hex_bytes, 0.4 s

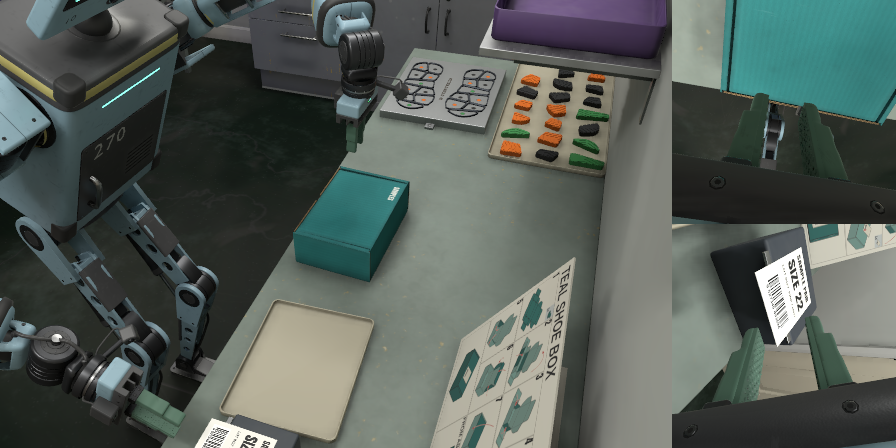R -272 844 529, 86 41 -31, 38 -91 -15, 35. L 18 733 1116, -6 100 3, -39 0 -92, 26. Base. Camera 1751, -2 65 76, 100 3 0

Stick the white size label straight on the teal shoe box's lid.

83875C9275B6806802B66800800800800800800C40800800800
